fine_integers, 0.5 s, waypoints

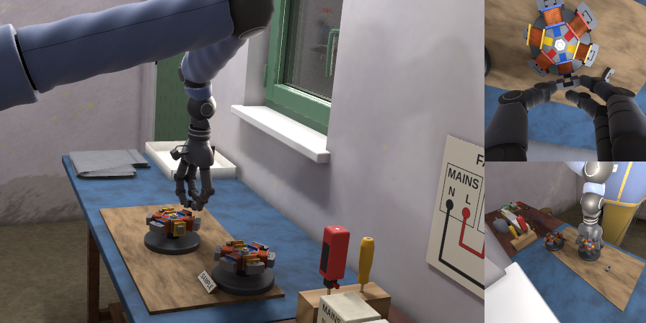R 682 124 119, 0 3 -100, -23 97 3, 24, tips 0 -24 176, 15 33 179, -15 11 174. Base. Camera 141 -1367 690, 40 88 -27, 92 -39 8
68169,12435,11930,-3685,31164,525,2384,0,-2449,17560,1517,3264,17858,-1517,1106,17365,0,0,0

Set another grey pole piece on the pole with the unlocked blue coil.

68041,12350,11897,-3727,31240,457,1116,0,-1537,17309,1517,1213,17308,-1517,1596,17556,-4,-6,0
